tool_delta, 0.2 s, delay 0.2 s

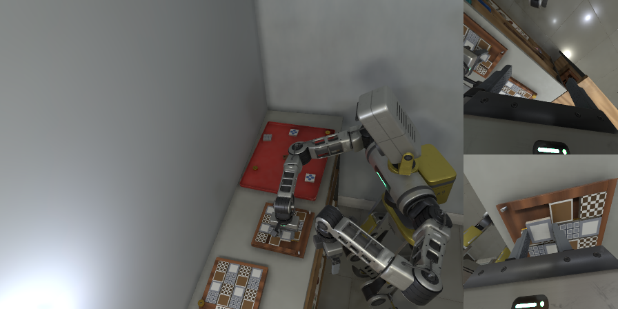R -2 1403 881, 0 100 1, -95 0 32, 44. L 126 1169 644, 0 100 0, 19 0 -98, 110. Base. Camera 1466, -12 71 70, 99 16 0

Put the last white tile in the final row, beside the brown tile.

R518490502500501502491 L500500500 B500500500
